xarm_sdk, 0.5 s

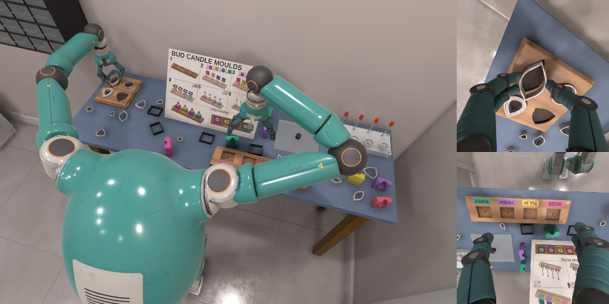R 333 -280 211, 0 0 -100, 0 100 0, 126, tips 0 -75 146, 12 74 147, -12 74 147. L 658 409 45, 0 -1 -100, 40 -92 1, 38, tips 0 28 145, 12 -26 146, -12 -28 146. Base. Camera -233 -288 929, 55 8 -83, 18 -98 3
right.set_servo_cartesian([332.5, -279.6, 211.0, 180.0, 0.1, 180.0])
right.set_gripper_position(850)
right.move_thumb(0.0, -74.9, 145.6)
right.move_index(11.5, 73.6, 146.7)
right.move_middle(-11.5, 73.6, 146.7)
left.set_servo_cartesian([657.8, 409.3, 45.0, 179.4, 0.4, 23.7])
left.set_gripper_position(255)
left.move_thumb(0.0, 28.1, 145.2)
left.move_index(11.5, -25.7, 146.4)
left.move_middle(-11.5, -28.0, 146.1)
base.move(0.0, 0.0, 0.0)

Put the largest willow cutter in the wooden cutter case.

right.set_servo_cartesian([332.2, -279.4, 210.9, 180.0, 0.1, 180.0])
left.set_servo_cartesian([657.7, 409.8, 42.1, 179.5, 0.3, 23.8])
left.set_gripper_position(155)
left.move_thumb(0.0, 21.8, 143.5)
left.move_index(11.5, -20.7, 145.4)
left.move_middle(-11.5, -22.9, 145.1)
base.move(-0.1, -0.2, 0.0)
